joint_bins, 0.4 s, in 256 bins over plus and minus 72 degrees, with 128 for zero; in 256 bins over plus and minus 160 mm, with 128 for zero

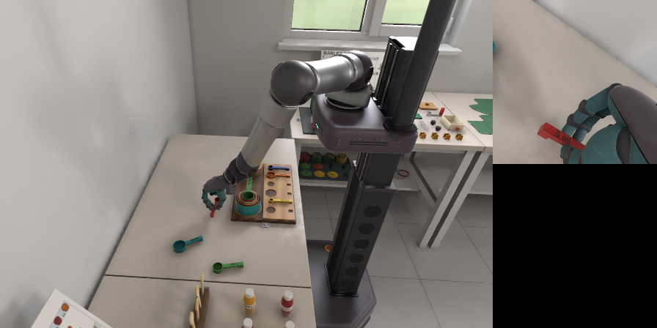R joints -53 79 -27 106 16 -23 48, 481 140 51, 0 -1 -100, 98 -22 0, 8, tips 15 35 124, 23 58 125, 7 59 125, -9 40 59, -21 39 54. Torso joints 890. Base. Camera 348 966 845, 2 -81 -59, -100 -4 2

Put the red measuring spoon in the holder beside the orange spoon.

163 113 127 133 53 100 115 0 128 128 128 128 128 128 128 128 128 127 129 127 128 129 127 127 128 128 128
